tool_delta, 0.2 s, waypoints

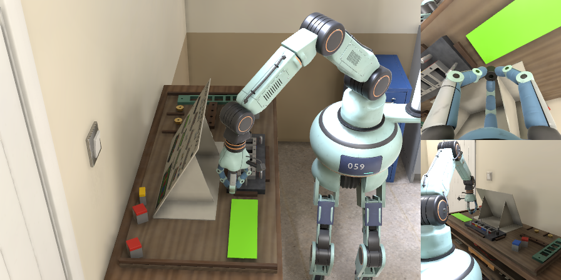R 36 1070 1322, -5 100 4, -90 -3 -43, 17, tips 0 -16 146, 14 8 146, -15 8 146. Base. Camera 1165, -2 56 83, 100 3 0

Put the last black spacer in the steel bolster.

R473460485501500500485t500513494i484491491m515492492 B500500500
